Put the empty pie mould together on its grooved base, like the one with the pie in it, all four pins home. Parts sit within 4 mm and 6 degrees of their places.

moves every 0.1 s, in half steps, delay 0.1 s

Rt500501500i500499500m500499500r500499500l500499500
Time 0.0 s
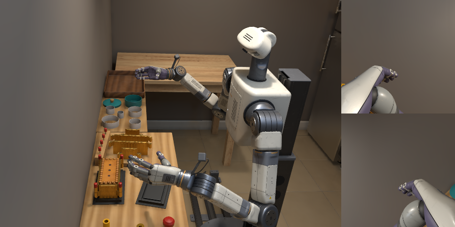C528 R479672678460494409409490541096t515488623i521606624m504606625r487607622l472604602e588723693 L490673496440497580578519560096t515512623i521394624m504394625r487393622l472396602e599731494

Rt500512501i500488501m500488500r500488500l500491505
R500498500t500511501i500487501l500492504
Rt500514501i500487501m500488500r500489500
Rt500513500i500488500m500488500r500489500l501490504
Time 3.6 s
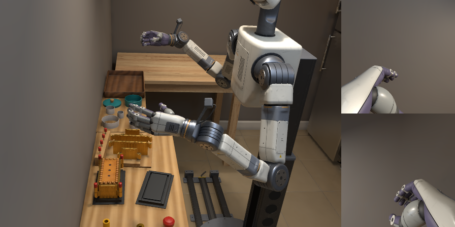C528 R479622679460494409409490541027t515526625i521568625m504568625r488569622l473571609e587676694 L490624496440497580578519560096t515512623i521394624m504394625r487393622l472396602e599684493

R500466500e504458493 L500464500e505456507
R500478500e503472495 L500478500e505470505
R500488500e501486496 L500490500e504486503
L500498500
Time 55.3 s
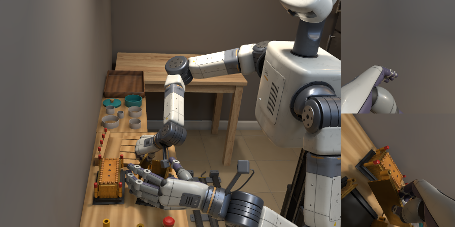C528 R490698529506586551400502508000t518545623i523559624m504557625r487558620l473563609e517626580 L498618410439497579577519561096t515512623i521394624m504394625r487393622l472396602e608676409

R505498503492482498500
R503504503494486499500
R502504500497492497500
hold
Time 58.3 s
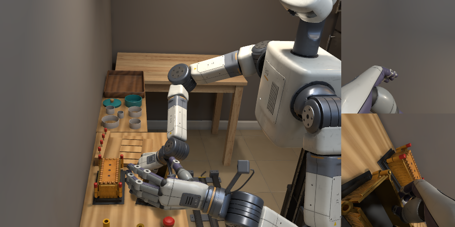C528 R491720529501588547400504496000t518545623i523559624m504557625r487558620l473563609e521634580 L498618410439497579577519561096t515512623i521394624m504394625r487393622l472396602e608676409

hold
hold
R500504500t501512495i499493497m500500501r500501501
Rt501500500i500500501m500500501r500499500
Rt500498500i500502500m500502500r500502500l500502500
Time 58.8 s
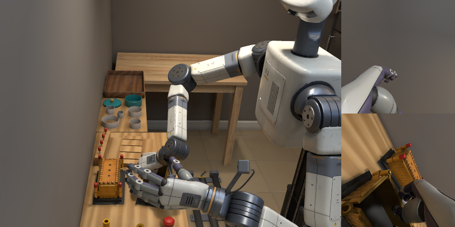C528 R491720529501588547400504496000t518545623i522560624m504557625r487559621l473563609e521634580 L498618410439497579577519561096t515512623i521394624m504394625r487393622l472396602e608676409

Rt500496500i500504500m500504499r500504499l500505500
Rt499485500i500511500m500510499r500509500l500510500
R500498500t498476500i500519501m500514500r500512501l500511500
R500492500t498481500i499512501r500510501
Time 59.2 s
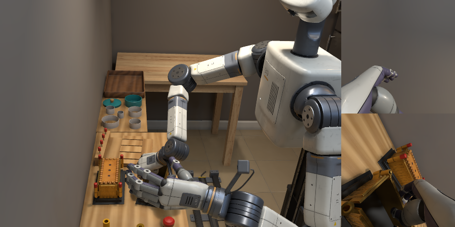C528 R491720529501588547400504496015t517535624i523567625m504564625r487565621l473570609e521635580 L498618410439497579577519561096t515512623i521394624m504394625r487393622l472396602e608676409

R500486502t498490500i499503500l500503500
R498472502i499496500r500503500
R498456502
R496436501
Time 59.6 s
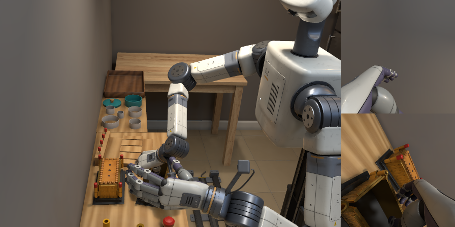C528 R491716529501588547400504496037t515521624i522574625m504573625r487573621l472575609e521633581 L498618410439497579577519561096t515512623i521394624m504394625r487393622l472396602e608676409

R494426507e489456520
R484434515
R479452522
R482476517
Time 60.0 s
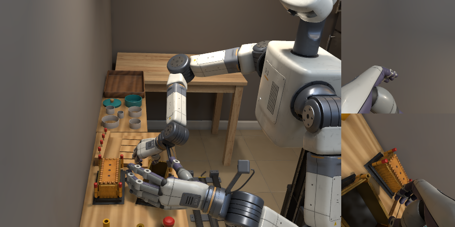C528 R490704531501588547400503496037t515521624i521573625m504573625r487573621l472575609e519626585 L498618410439497579577519560096t515512623i521394624m504394625r487393622l472396602e608675409

hold
hold
R500500500
hold
